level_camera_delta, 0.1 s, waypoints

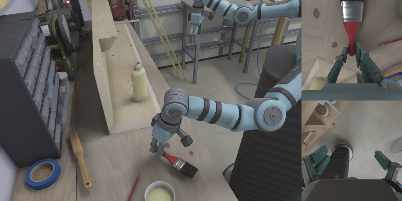R 224 509 1183, 0 100 0, 44 0 90, 120. L -6 583 478, -21 96 16, -63 -1 -78, 22. Camera 1635, -4 62 78, 100 6 0

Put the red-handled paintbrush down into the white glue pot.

R501500499500500500500 L488448453511490517495
